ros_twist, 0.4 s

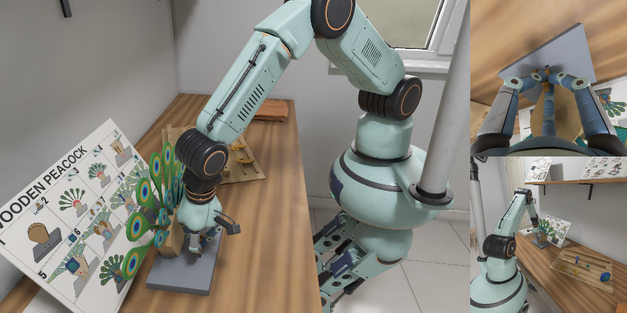R 440 351 74, 9 -5 -99, 87 49 5, 6, tips 0 -12 147, 6 4 144, -11 8 147. Base. Camera 312 805 595, 9 -85 -52, -99 -11 2

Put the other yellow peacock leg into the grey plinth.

twist: {linear: {x: -0.011, y: 0.003, z: -0.015}, angular: {x: -0.02, y: -0.06, z: 0.06}}
gripper: {position: 0.000}
thumb: {thumb_x: 0.000, thumb_y: 0.000, thumb_z: 0.000}
index: {index_x: 0.000, index_y: 0.000, index_z: 0.000}
middle: {middle_x: 0.000, middle_y: 0.000, middle_z: 0.000}
cmd_vel: {linear: {x: 0.000, y: 0.000}, angular: {z: 0.000}}
